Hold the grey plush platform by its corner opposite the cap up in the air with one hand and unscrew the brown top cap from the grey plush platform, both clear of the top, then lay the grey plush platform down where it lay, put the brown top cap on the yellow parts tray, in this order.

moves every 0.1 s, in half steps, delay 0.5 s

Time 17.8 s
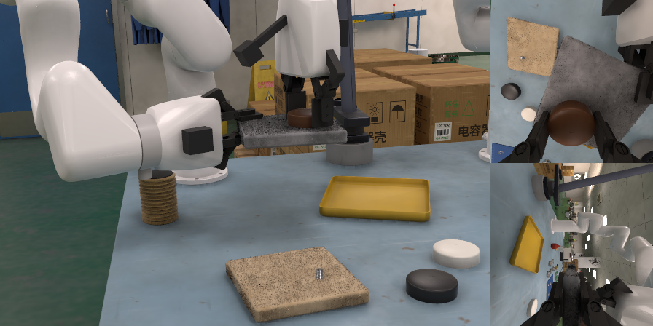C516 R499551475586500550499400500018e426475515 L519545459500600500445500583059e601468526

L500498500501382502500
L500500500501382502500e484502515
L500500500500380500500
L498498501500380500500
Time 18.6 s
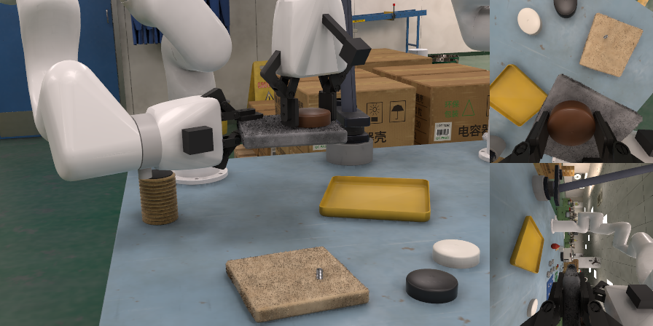C516 R499551475586500550500400500018e426475515 L519545459500600500423500436059e597468530

L500498500500388500500
L500498500500428500500
L500498500500470500500
hold
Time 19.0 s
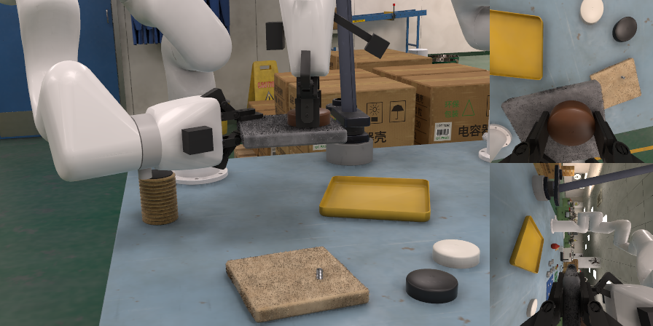C516 R499551475586500550499400500018e426475515 L519545459500600500495500400059e595468533

hold
L500500500500500500511
hold
hold
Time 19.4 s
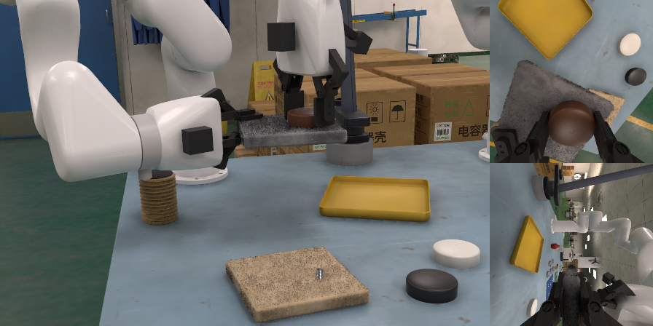C516 R499551475586500550499400500018e426475515 L519545459500600500555500417059e593469535

hold
hold
hold
L500500500500508500500
L500500500500546500500
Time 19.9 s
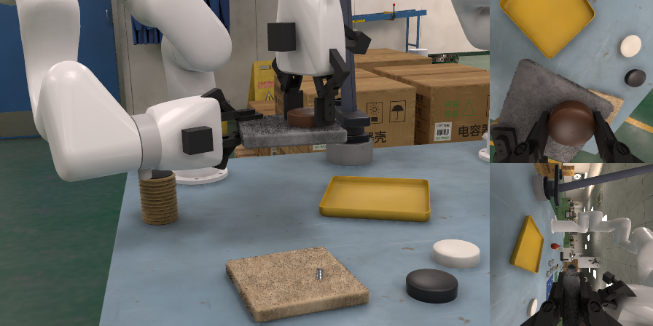C516 R499551475586500550500400500018e426475515 L519545459500600500556499417061e593469535

L500500500500588500500
L500500500500612500500
L501500502500618500500
L500500500500618500500
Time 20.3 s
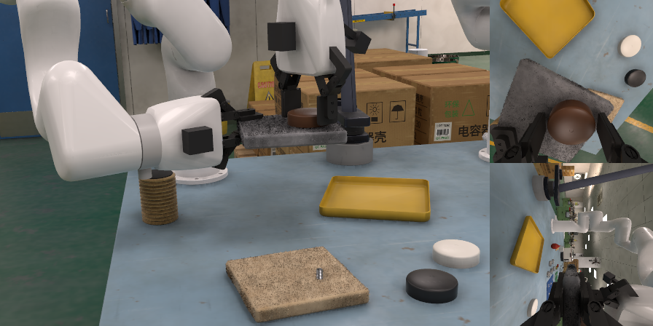C516 R499551475586500550500400500018e426475515 L519545459500600500556500417070e593469535

L500500500500618500500
L500500500502618499500
L500498500500618500500
L499500498500618500500
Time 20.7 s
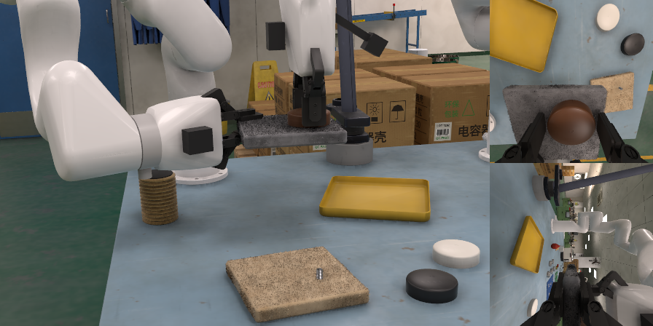C516 R499551475586500550500400500018e426475515 L519545459500600500498500400070e594468533

L500500500500618500500
L500500500500616500500
L502498499500618500500
L500500500500620500500
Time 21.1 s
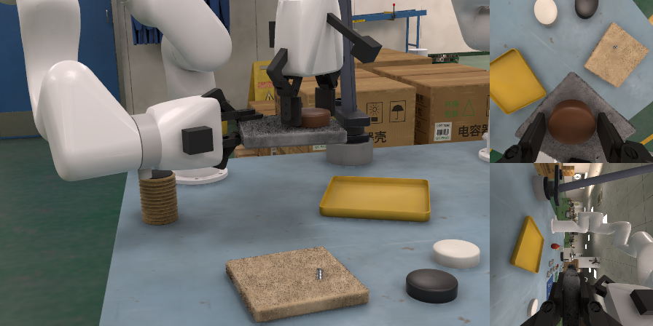C516 R499551475586500550500400500018e426475515 L519545459500600500425500434070e597468531

L500500500500618500500
L500500500500618500500
L500500500502616499500e504502494
L498500501500618500500
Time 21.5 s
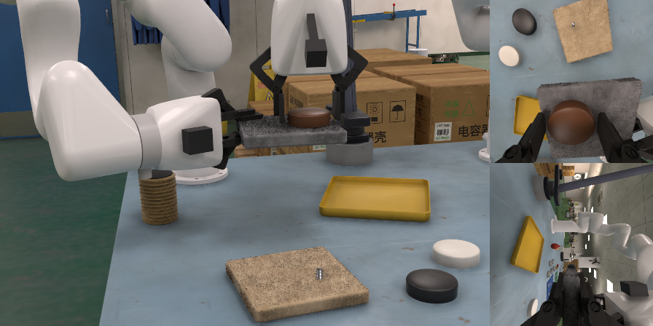C516 R499551475586500550500400500018e426475515 L519545459500600500400500510070e599468529

L500500500500618500500
L502500499500618500500
L500500500500618500500
L498500501500616500500
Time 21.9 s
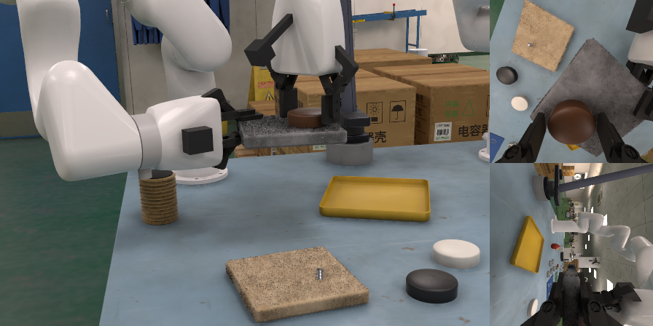C516 R499551475586500550500400500018e426475515 L519545459500600500440500580070e601468526

L500500500500618500500
L502502499500618500500
L502500499500618500500
L499500503500618500500
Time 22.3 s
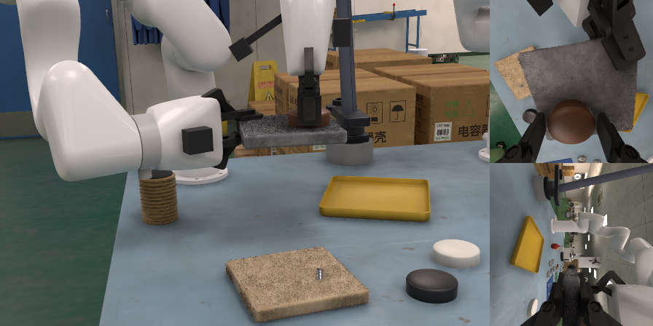C516 R499551475586500550500400500018e426475515 L519545459500600500518500598070e602468525

L500500500500616500500
L501500497500618500500
L500502500499612498474
L500500500500578500500
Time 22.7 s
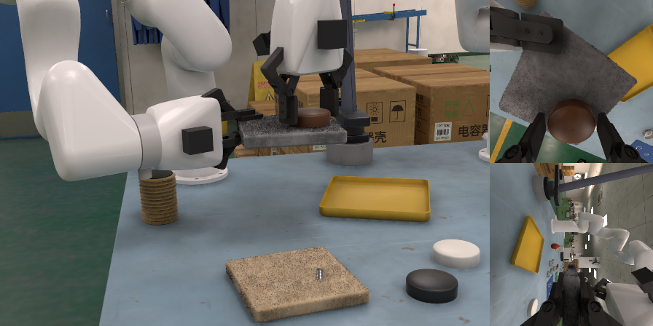C516 R499551475586500550500400500018e426475515 L519545459500600500585500553070e604468522

L498498501500534500500
L502500499500468500500
L500500500500414500500
L500498500500386500500
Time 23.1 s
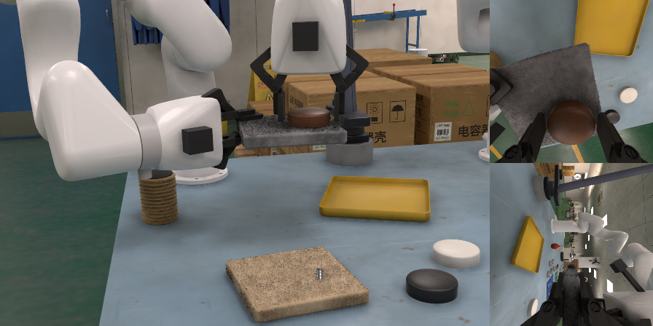C516 R499551475586500550500400500018e426475515 L519545459500600500596500473070e606469519

L500500500500382500500
L500500500500382500500
L500500500500380500500
L500500500500382500500
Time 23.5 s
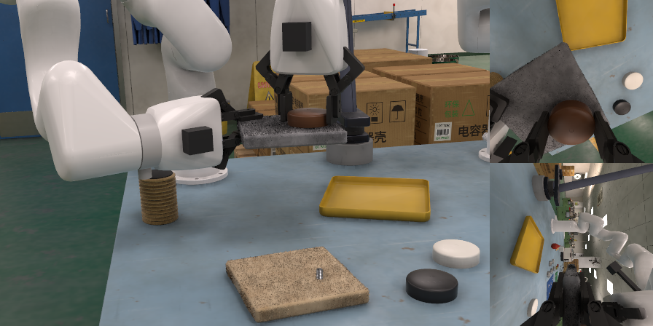C516 R499551475586500550500400500018e426475515 L519545459500600500594500466059e607470518

L500500500500380500500
L500498500500380500500
L500498500500382500500
L500498500500380500500
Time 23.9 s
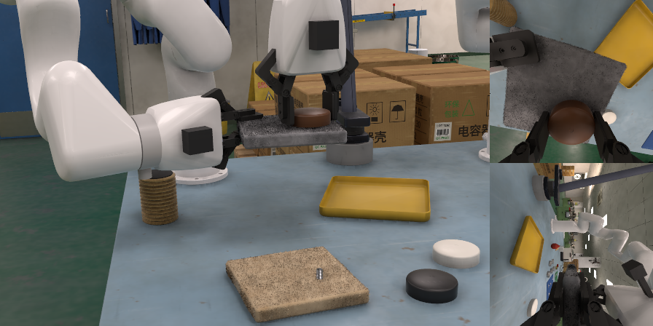C516 R499551475586500550500400500018e426475515 L519545459500600500588500547059e605469521

L500500500500382500500
L500500500500380500500
L500500500500382500500
L500500500500382500500
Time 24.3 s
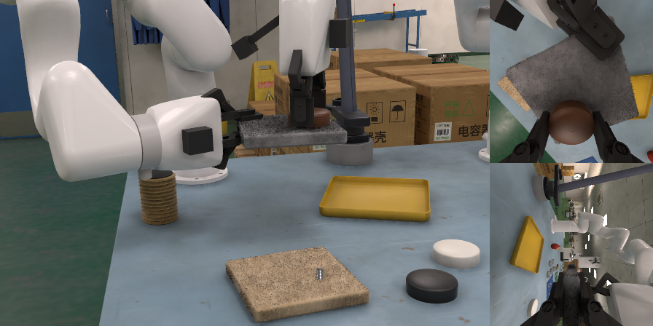C516 R499551475586500550500400500018e426475515 L519545459500600500525500597059e603468523

L500500500500380500500
L500498500500382500500e485498517
L500498500500380500500
L500498500500382500500
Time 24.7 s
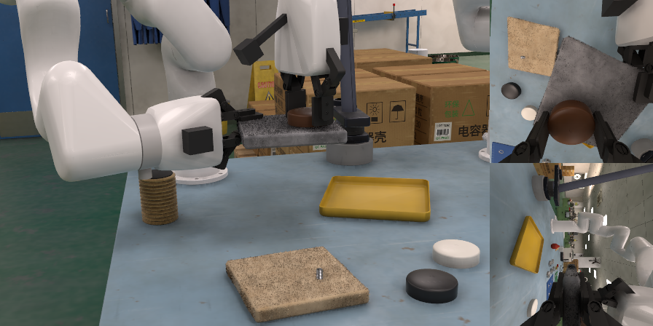C516 R499551475586500550500400500018e426475515 L519545459500600500445500583059e601468526

L500500500500380500500
L500500500500382500500
L500500500500380500500
L500500500500380500500
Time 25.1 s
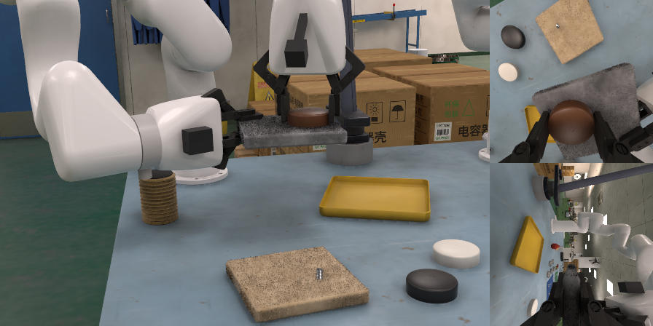C516 R499551475586500550500400500018e426475515 L519545459500600500401500515059e599468528

L500500500500382500500
L500500500500382500500
L500500500500382500500
L500500500500382500500
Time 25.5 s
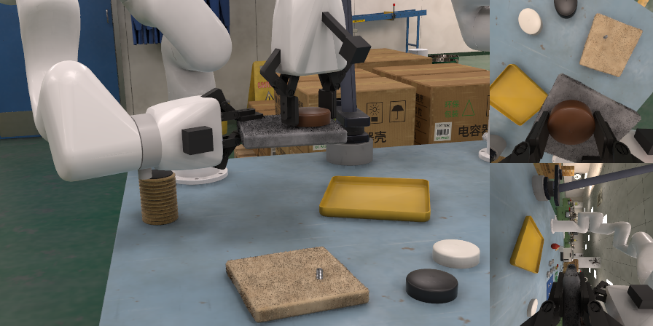C516 R499551475586500550500400500018e426475515 L519545459500600500423500436059e597468531

L500498500500388500500
L500498500500426500500
hold
L500500500
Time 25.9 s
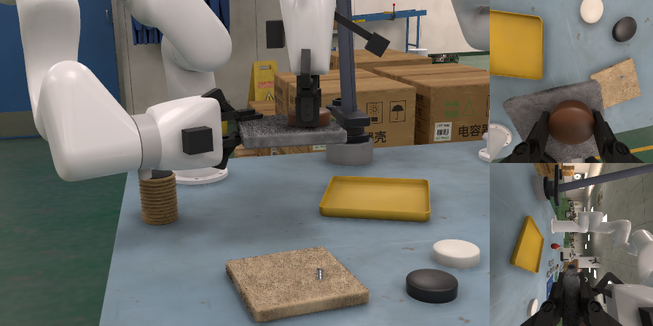C516 R499551475586500550500400500018e426475515 L519545459500600500495500400059e595468533

hold
hold
L500500500500500500511
hold
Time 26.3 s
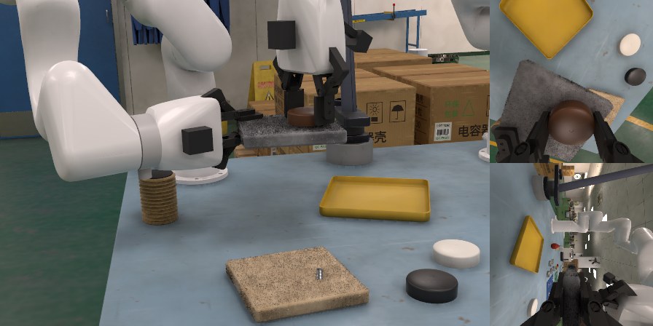C516 R499551475586500550499400500018e426475515 L519545459500600500556500417059e593468535

hold
hold
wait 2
L501500502500524500500
L501500502500568500500
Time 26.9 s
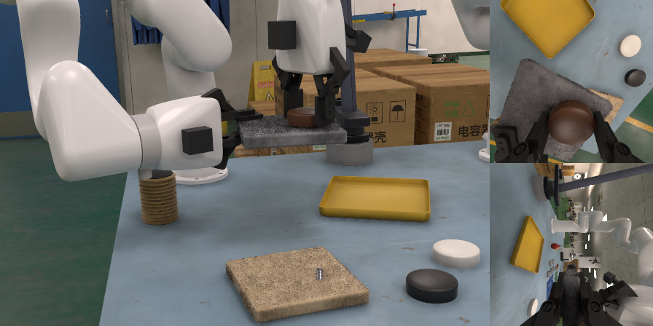C516 R499551475586500550500400500018e426475515 L519545459500600500556500417063e593468535

L500500500500604500500
L499500498500618500500
L500500500500618500500
L500498500500618500500
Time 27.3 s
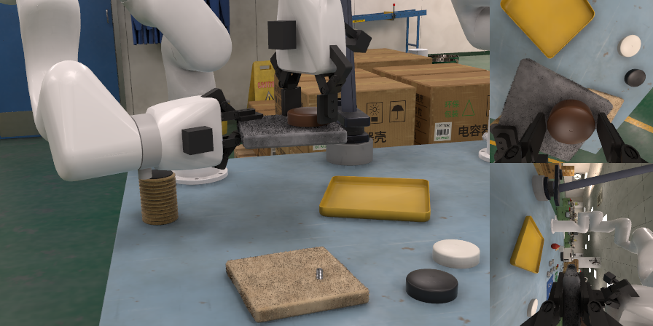C516 R499551475586500550500400500018e426475515 L519545459500600500555500417070e593468535

L500500500500618500500
L500500500500618500500
L500500500500618500500
L500500500500618500500
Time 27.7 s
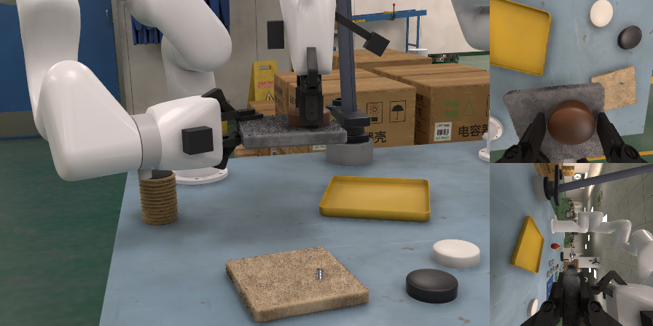C516 R499551475586500550500400500018e426475515 L519545459500600500488500401070e595468533

L500500500500616500500e504500494
L500500500500618500500
L500500500500618500500
L500500500500618500500
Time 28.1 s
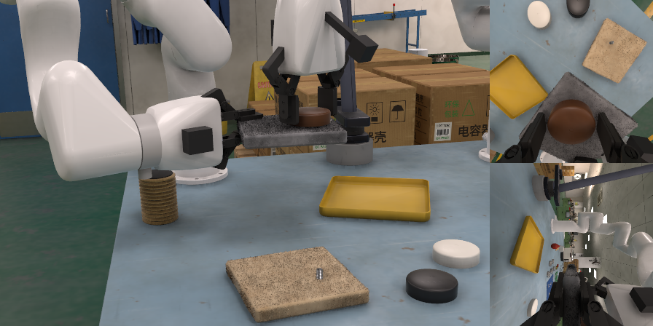C516 R499551475586500550500400500018e426475515 L519545459500600500419500442070e597468530

L500500500500618500500
L500500500500618500500
L502500499500618500500
L498500501500618500500
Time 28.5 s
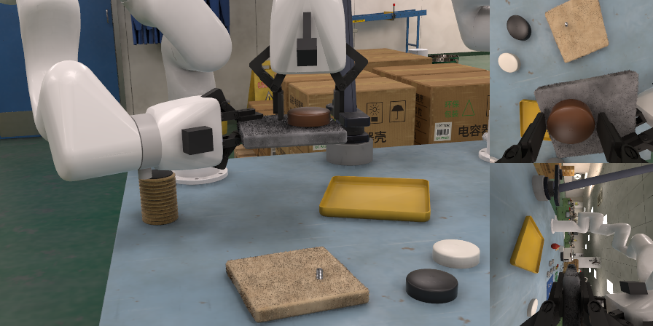C516 R499551475586500550500400500018e426475515 L519545459500600500402500521070e598468529

L500500500500616500500
L500500500500618500500
L500500500500618500500
L500502500500618500500
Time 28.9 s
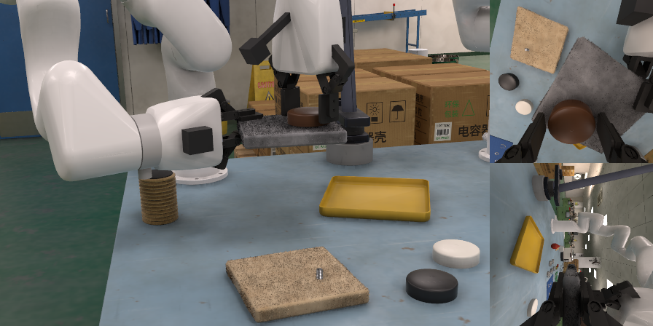C516 R499551475586500550500400500018e426475515 L519545459500600500449500586070e601468527

L500502500502616499500
L502500499500618500500
L500500500500618500500
L500498500500618500500
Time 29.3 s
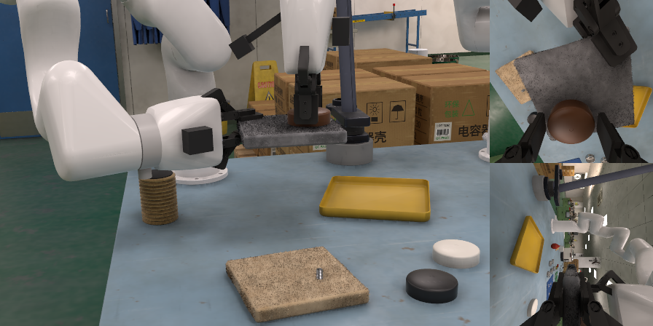C516 R499551475586500550500400500018e426475515 L519544459500600500529500596070e603468524

L500500500499616498500
L500500500500618500500
L500500500500598500474
L500500500500560500500
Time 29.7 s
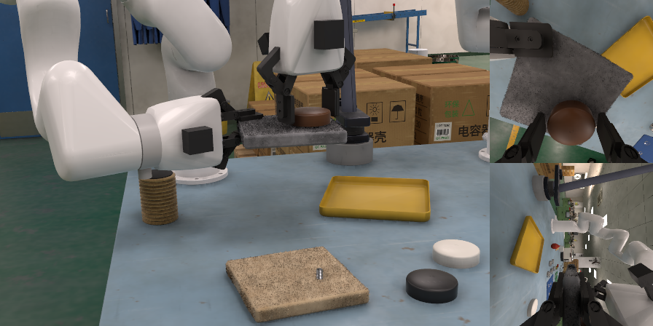C516 R499551475586500550500400500018e426475515 L519545459500600500590500544070e605469521

L500500500500500500500
L500500500500438500500
L501500497500396500500
L500498500500382500500
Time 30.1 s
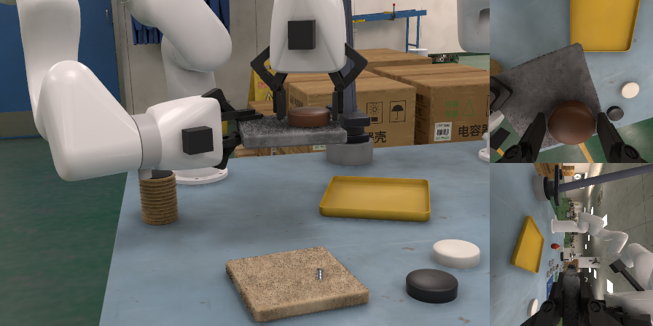C516 R499551475586500550500400500018e426475515 L519545459500600500593500464070e607470519

L500498500500382500500e486494519
L500498500500380500500e486494519
L500500500500380500500e488494518
L500500500500380500500
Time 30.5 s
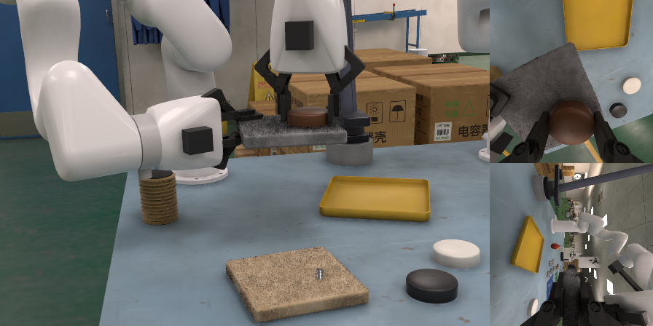C516 R499551475586500550500400500018e426475515 L519545459500600500597500476059e607470518

L500500500500380500500
L500500500500382500500
L500500500500382500500
L500498500500382500500
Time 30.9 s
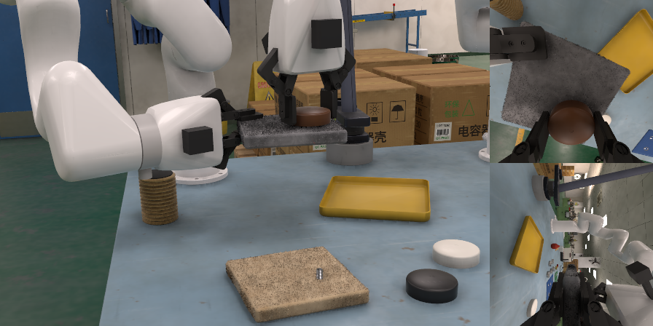C516 R499551475586500550499400500018e426475515 L519545459500600500583500556059e604469521

L500498500500380500500
L500500500500380500500
L500500500500382500500
L500500500500382500500
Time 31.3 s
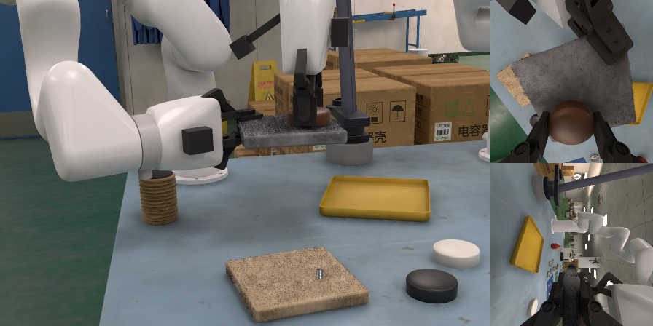C516 R499551475586500550500400500018e426475515 L519545459500600500515500599059e602468524

L501498502500382500500
L501498502500382500500
L500498500500382500500
L500500500500380500500
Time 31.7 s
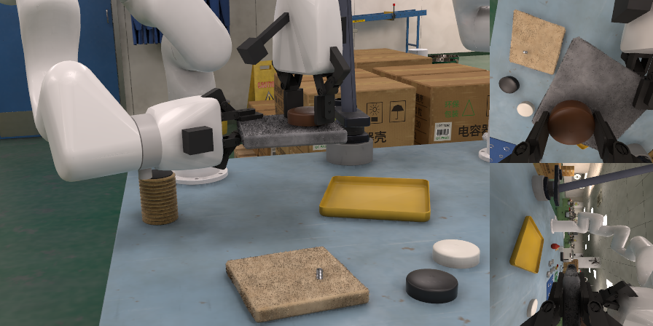C516 R499551475586500550500400500018e426475515 L519545459500600500436500577059e601468526

L498500501500380500500
L498500501500382500500
L498500501500382500500
L500498500500382500500
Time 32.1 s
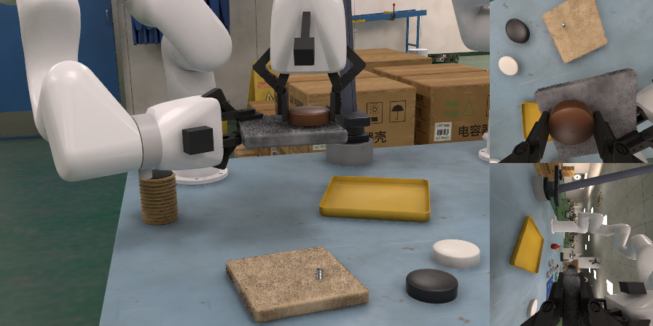C516 R499551475586500551499400500018e426475515 L519544459500600500400500505059e599467529

L501498502501380502500
L500500500501380502500
L500500500500380500500
L498498501502382499500e482506514
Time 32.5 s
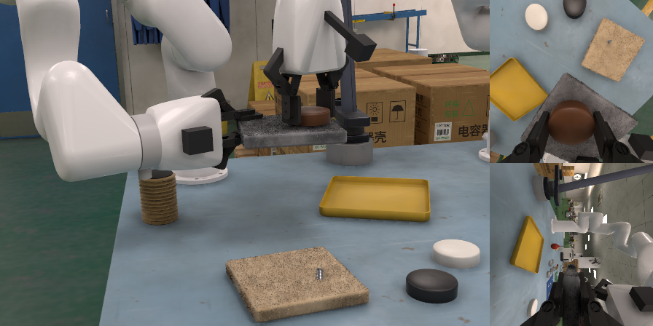C516 R499551475586500550499400500018e426475515 L519544459500600499430500429059e597468531

L498498501500408500500
L500500500500450500500
hold
hold
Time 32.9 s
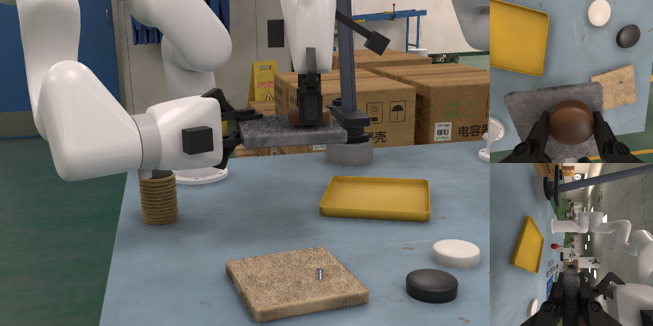C516 R499551475586500550500400500018e426475515 L519544459500600500506500400059e595468533

hold
L500498500500500500511
hold
hold
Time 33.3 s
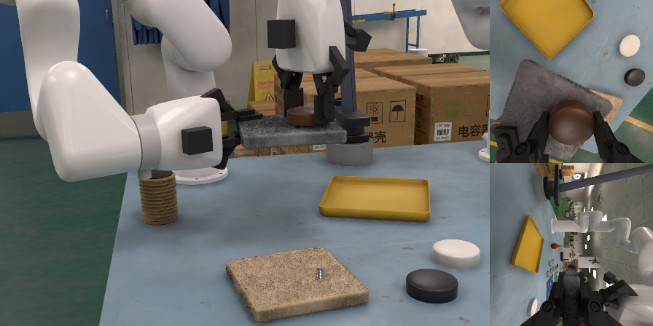C516 R499551475587500550499400500018e426475515 L519544459500600500556500417059e593469535

hold
L500502500
hold
L500502500500524500500
L500500500500568500500
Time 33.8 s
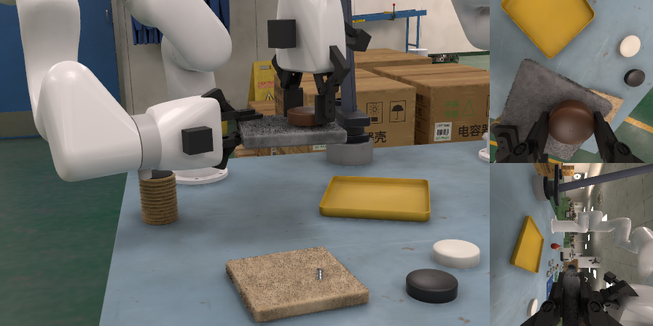C516 R499551475586500550500400500018e426475515 L519544459500600500556500417063e593468535

L502500499500604500500
L500498500500618500500
L501500502502618499500
L500500500500618500500
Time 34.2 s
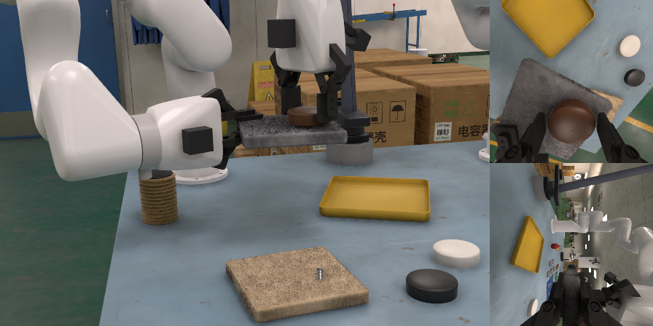C516 R499551475586500550500400500018e426475515 L519544459500600500556500417070e593469535

L500500500500618500500
L500500500500616500500
L498500501500618500500
L501500497500618500500
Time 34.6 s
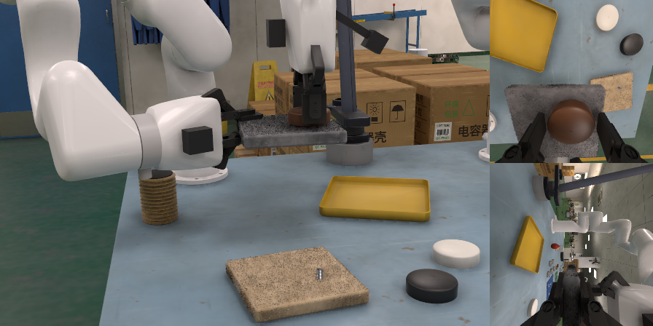C516 R499551475586500550500400500018e426475515 L519544459500600500498500400070e595468533

L500500500500618500500
L501500502500618500500
L500500500500618500500
L500498500500616500500
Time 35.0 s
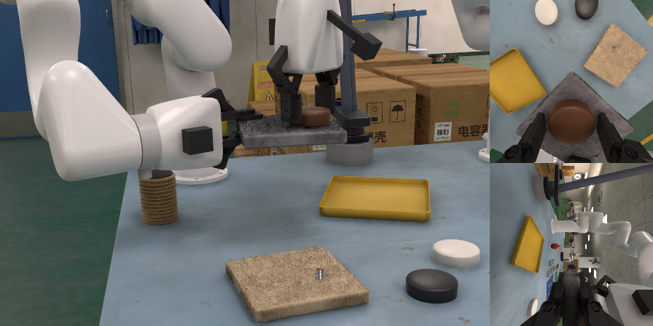C516 R499551475586500550500400500018e426475515 L519544459500600500425500434070e597468531

L500500500502618499500
L500500500500618500500
L499500498500618500500
L500500500500618500500
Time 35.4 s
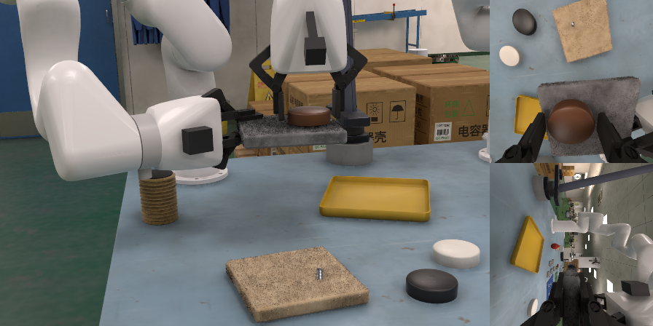C516 R499551475586500550500400500018e426475515 L519544459500600500401500511070e599468529

L500500500500618500500
L502502499500618500500
L499502503502616499500e503502492
L500500500502616499500
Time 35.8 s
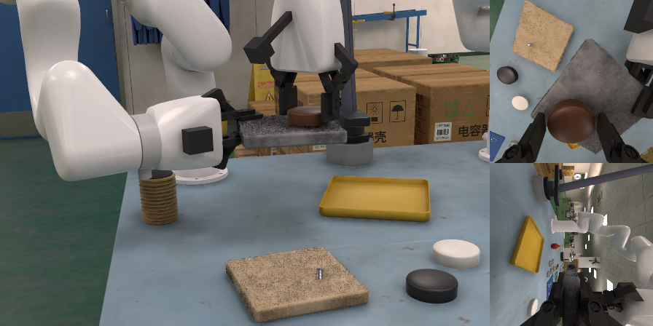C516 R499551475586500550500400500018e426475515 L519544459500600500440500580070e601468526

L500500500500618500500
L502500499500618500500
L500500500500618500500
L500500500500618500500
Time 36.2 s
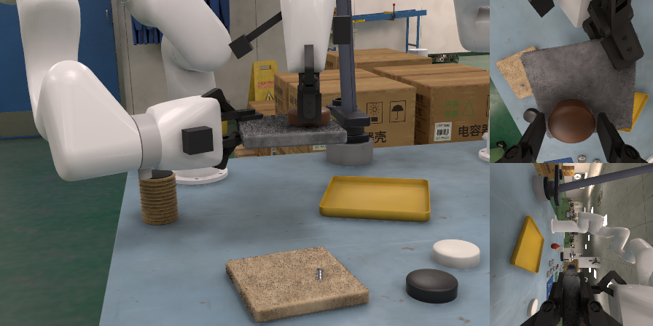C516 R499551475586500550500400500018e426475515 L519544459500600500519500598070e603468524

L499500498500618500500
L500500500500618500500
L500500500500598500474
L500498500500558500500
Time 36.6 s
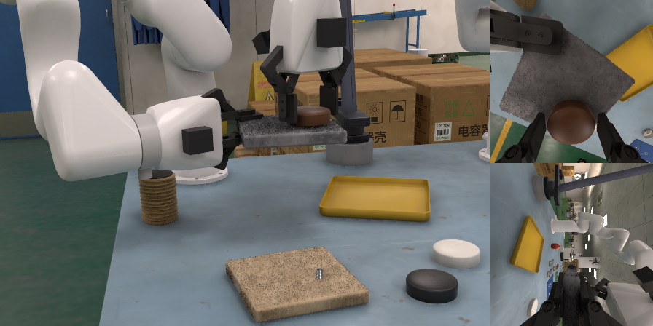C516 R499551475586500550500400500018e426475515 L519544459500600500585500553070e604468522

L498500501500500500500
L500500500500438500500
L502500499500396500500
L500500500500382500500
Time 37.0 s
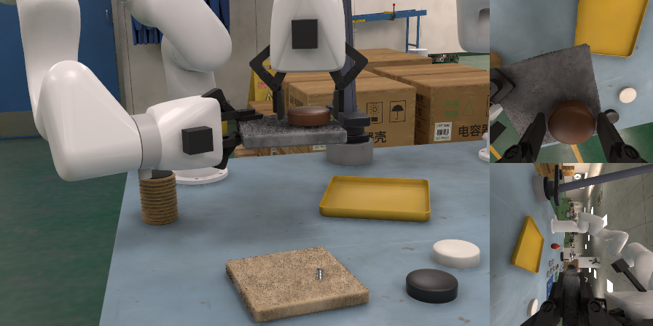C516 R499551475586500550500400500018e426475515 L519544459500600500596500473070e606469519

L500500500500382500500
L500500500500382500500
L500500500500380500500
L500500500500380500500
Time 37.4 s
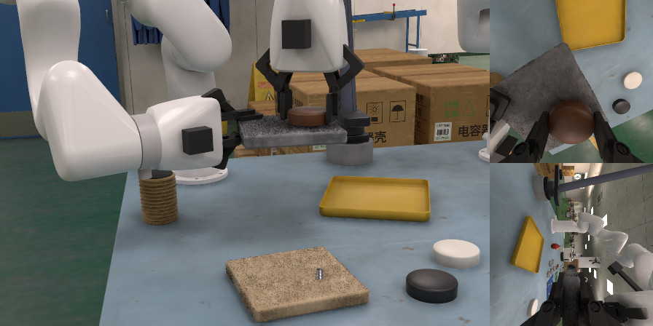C516 R499551475586500550500400500018e426475515 L519544459500600500594500466060e607470519

L500500500500380500500
L500498500500380500500
L500500500500380500500
L500500500500382500500
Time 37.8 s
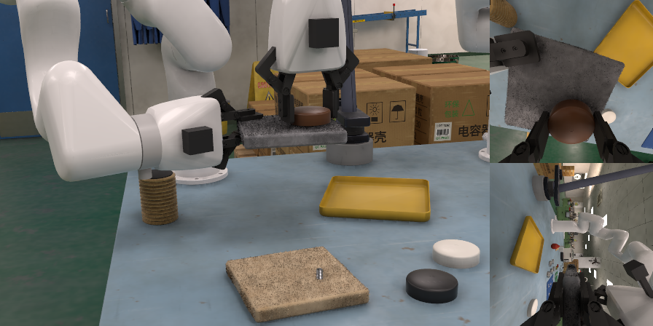C516 R499551475586500550500400500018e426475515 L519544459500600500589500547059e605469521

L500500500500382500500
L501500502500380500500
L500500500500380500500
L500500500500380500500
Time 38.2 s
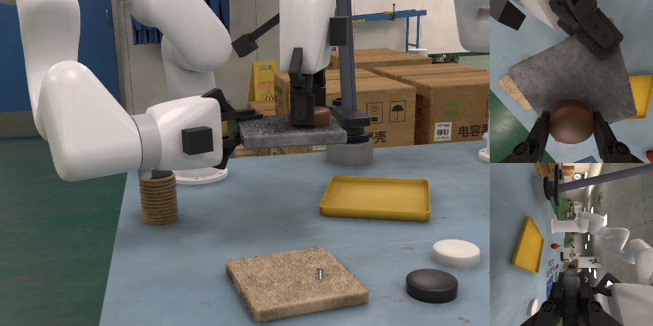C516 R499551475586500550500400500018e426475515 L519544459500600500524500597059e603468524

L500500500500382500500
L500498500500382500500
L500498500500382500500e484502515
L500498500500380500500
